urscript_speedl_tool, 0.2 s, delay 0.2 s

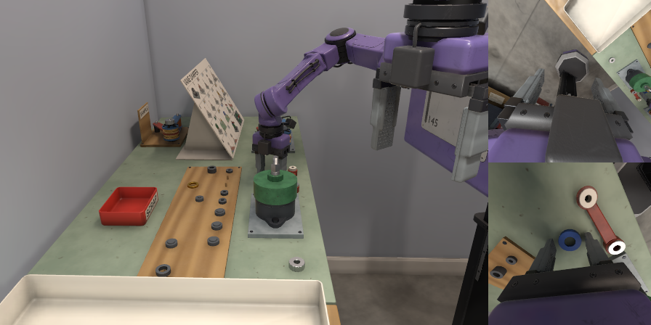R 63 486 1007, 0 100 0, 84 0 -55, 57. L 189 167 396, 0 100 0, -51 0 86, 94. Base. Camera 500, -1 41 91, 100 3 0

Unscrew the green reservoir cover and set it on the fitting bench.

speedl(in_tool([-0.132, 0.088, -0.229, 0.00, -0.01, 0.22]), a=5) # right
rq_move(120) # right
speedl(in_tool([0.000, 0.000, 0.000, 0.00, 0.00, 0.00]), a=5) # left
rq_move(0) # left
set_base([0.000, 0.000, 0.00])
